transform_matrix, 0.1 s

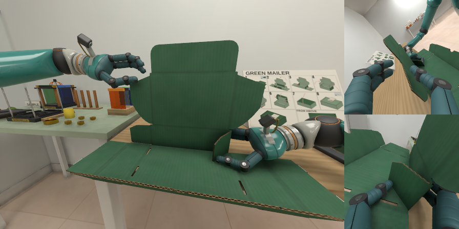R 488 -84 803, 5 95 -32, 92 8 37, 45, tips 0 -28 144, 12 38 147, -12 31 146. L 521 153 1013, -5 -99 -15, -74 14 -66, 36, tips 0 27 146, 12 -26 146, -12 -26 147. Base. Head 7 16. Camera 190 11 986, 96 12 -27, 12 -99 0
right matrix: -0.378 0.925 0.051 0.488 0.312 0.076 0.947 -0.084 0.872 0.373 -0.317 0.803; gripper: 0.045; thumb: 0.000 -0.028 0.144; index: 0.012 0.038 0.147; middle: -0.012 0.031 0.146
left matrix: -0.672 -0.738 -0.054 0.521 -0.079 0.143 -0.987 0.153 0.736 -0.659 -0.154 1.013; gripper: 0.036; thumb: 0.000 0.027 0.146; index: 0.012 -0.026 0.146; middle: -0.012 -0.026 0.147
base: 0.000 0.000 0.000
head: 0.120 0.275

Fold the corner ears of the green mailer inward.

right matrix: -0.391 0.918 0.062 0.490 0.338 0.080 0.938 -0.085 0.856 0.388 -0.342 0.786; thumb: 0.000 -0.031 0.145; index: 0.012 0.032 0.147; middle: -0.012 0.029 0.147
left matrix: -0.671 -0.739 -0.054 0.523 -0.079 0.143 -0.986 0.153 0.737 -0.658 -0.155 1.011; thumb: 0.000 0.027 0.145; index: 0.012 -0.026 0.147
head: 0.117 0.273
